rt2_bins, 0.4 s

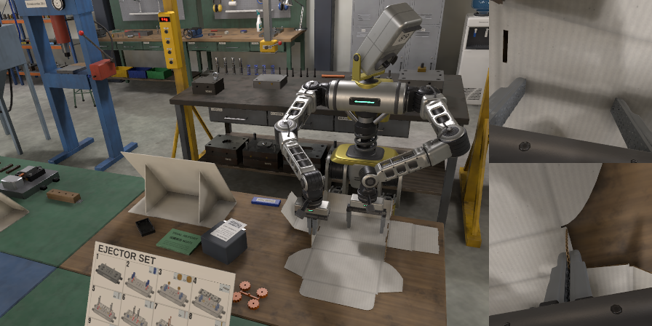R 559 -93 60, -7 -1 -100, 2 -100 1, 2. L 423 68 15, 1 0 -100, 2 -100 0, 105. Base. Camera 1689 193 939, -81 -37 -46, -38 92 -8

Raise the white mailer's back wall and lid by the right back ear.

0 114 128 138 129 152 128 255 128 128 128 128 128 128 12 128 128 128
